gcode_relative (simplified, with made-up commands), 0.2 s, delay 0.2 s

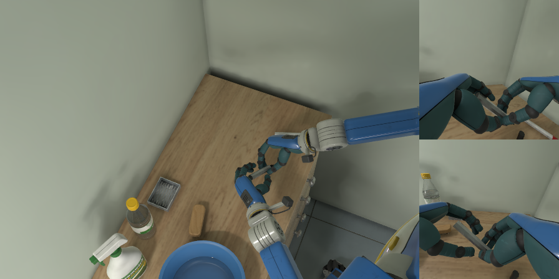R 524 -54 902, 0 58 -82, 100 -1 0, 10, tips 15 35 124, 23 60 125, 6 61 125. L 525 -20 914, 25 -79 -56, -97 -20 -15, 33, tips 15 -23 124, 24 -71 126, 6 -70 125. Base. Camera 119 457 2247, 38 -30 -87, -71 -70 -7

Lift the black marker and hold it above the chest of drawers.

T1 G91 G1 X0.0 Y0.0 Z0.0 A0.0 B0.0 C0.0 S0.0
T2 G91 G1 X0.0 Y0.0 Z0.0 A0.0 B0.0 C0.0 S18.0
T2 M100 (thumb) 0.1 -3.1 0.0
T2 M100 (index) 0.0 4.0 0.1
T2 M100 (middle) 0.0 3.4 0.1
